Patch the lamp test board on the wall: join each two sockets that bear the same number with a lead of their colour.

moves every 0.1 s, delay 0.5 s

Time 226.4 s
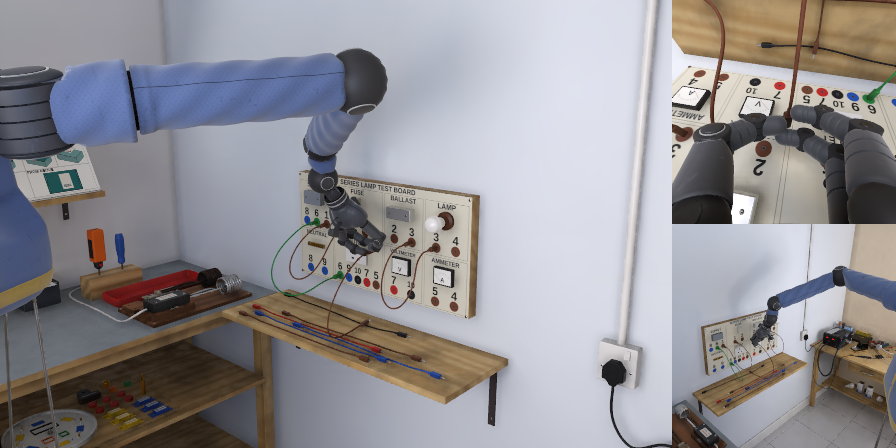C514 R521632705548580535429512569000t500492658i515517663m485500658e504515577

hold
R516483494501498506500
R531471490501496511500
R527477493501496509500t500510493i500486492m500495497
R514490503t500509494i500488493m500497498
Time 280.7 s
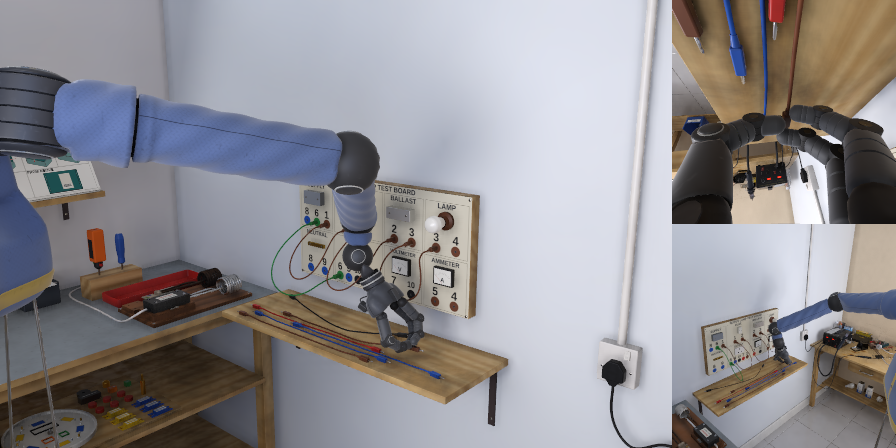C514 R544682656550584480563480575000t500490659i515516662m485502658e501553579

R491486492514485501500t500514490i500484491m500493495
R491486492514485501500t500516489i500482490m500492495
R491486491514485501500t500517488i500480488m500490494
R493488495515485501500
R497492500515485501500
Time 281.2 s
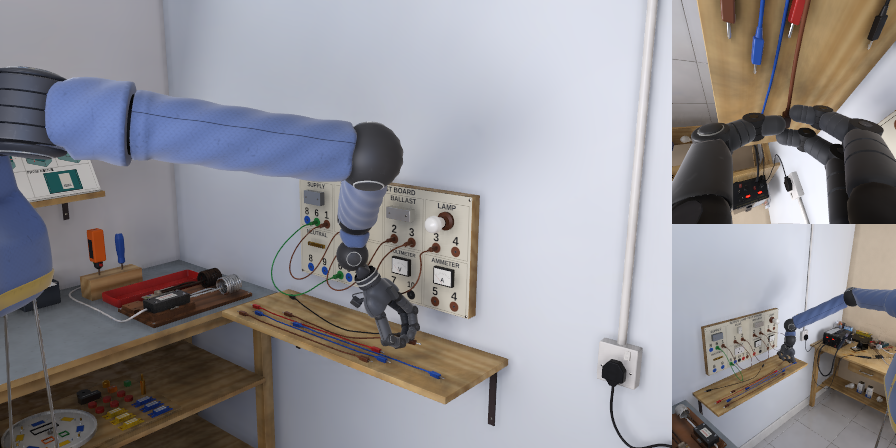C514 R541675653552585508546464581000t500490659i515516662m485501658e510547554

R503497506515485500500
R508501509515485500500
R511503510515485500500
R511502509515485500500
R512501508515485500500
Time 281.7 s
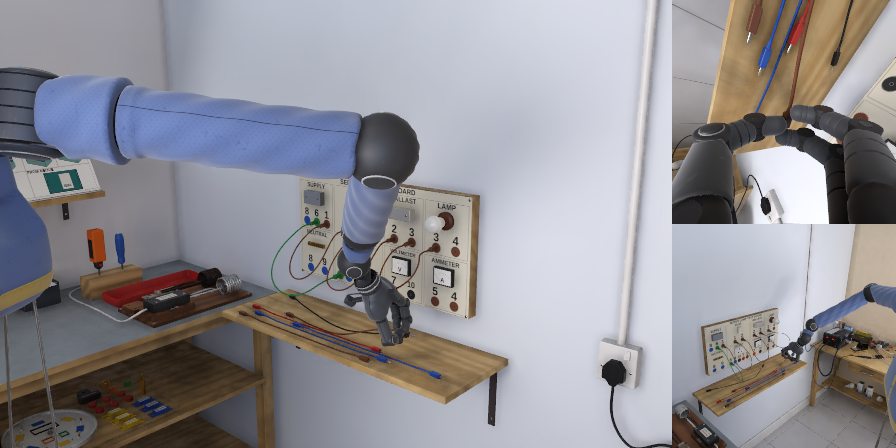C514 R537670650544579542524445580000t500491658i515516663m485500657e513540522

R513501508514485500500
R513501508514485500500
R513501509515485500500e499517518
R513500509515485500500e499521524
R514499509514486500500
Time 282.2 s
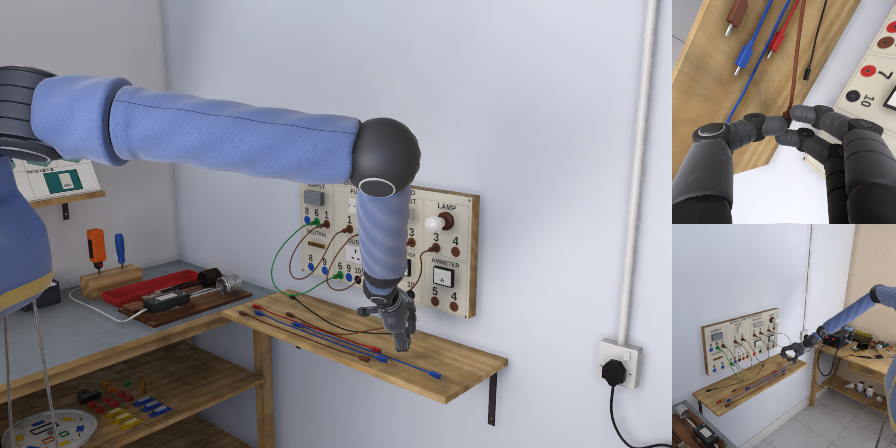C514 R542671656529565570505426567000t500491658i515516663m485500657e512541512

R514499508514486500500
R514498508514486500500
R513497507513487500500
R512496506512488500500
R507497503509492499500
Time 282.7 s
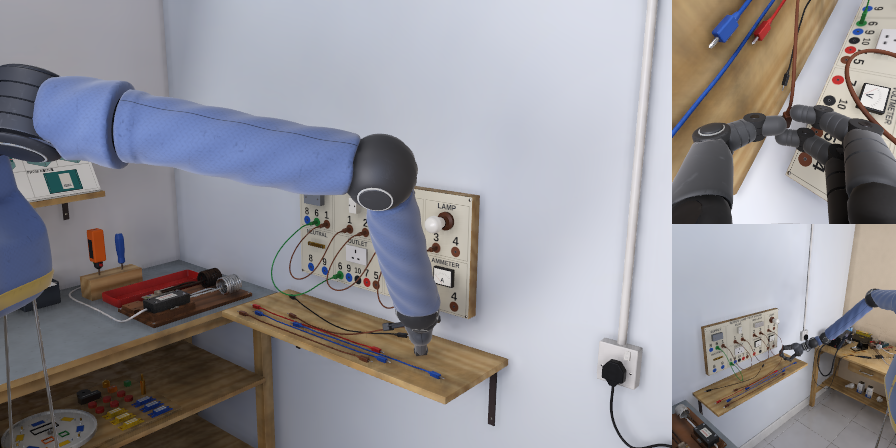C514 R548672662506545589489411545000t500491658i515516663m485500657e511548517

R501498500
R499496499502500500500
hold
hold
hold
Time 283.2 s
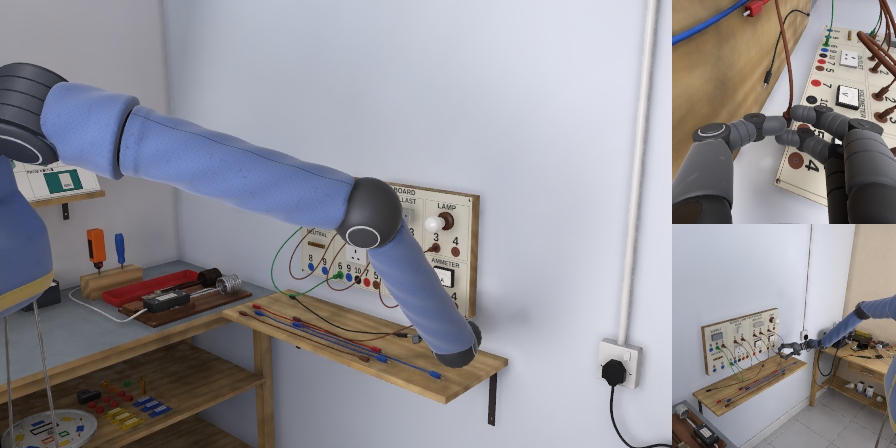C514 R555671667483525595482404522000t500491658i515516663m485500657e507567532

R510491502500498498500
R520484503501496497500
R523482503501495497500
R522483503501495496500
R516488506t500514491i500482490m500493496e483532529
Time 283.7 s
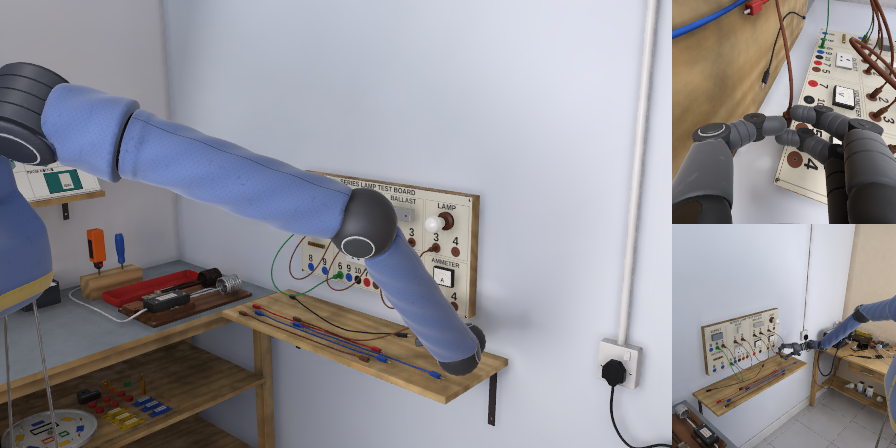C514 R556671666481522596481403518000t500491658i515516663m485500657e505572534

R508494507m500494496
R503496507500500500500t500515489i500481489m500492495
R502495505t500512492i500483491m500494497
R501495504t500509494i500486492m500497498
R499496504t500510494i500485491m500496498
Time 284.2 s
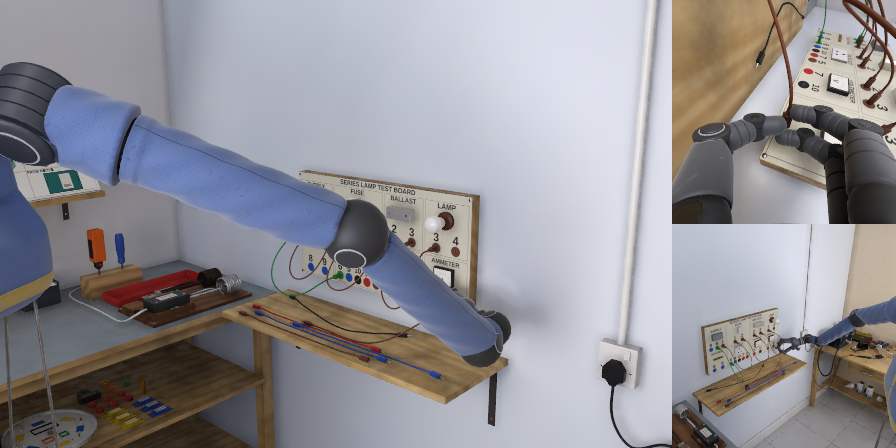C514 R566665668475522594475404515000t500491658i515516663m485500657e503579541

Rt500511493i500484491m500494497
Rt500513492i500482490m500492496
R499496503t500515490i500481488m500491495
Rt500516489i500479487m500490494
hold
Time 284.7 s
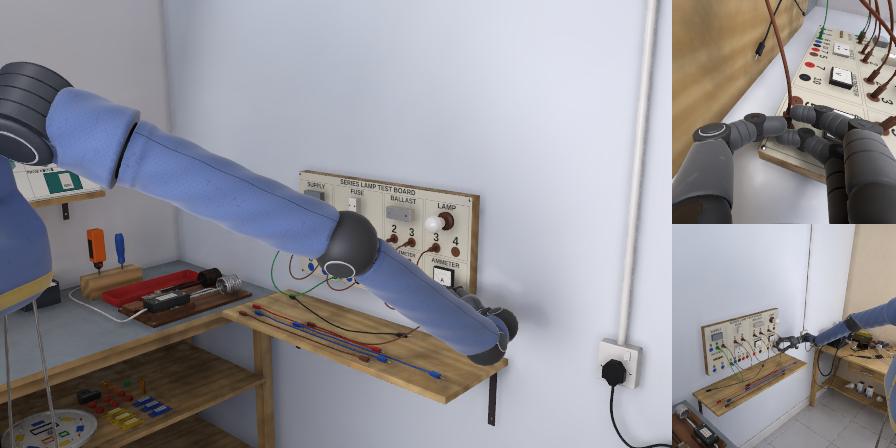C514 R570664671474522594475404515000t500492658i515516663m485501657e499585548

hold
hold
R500496505t500517488i500478486
R502496507t500518487i500477486m500489493
R502496508
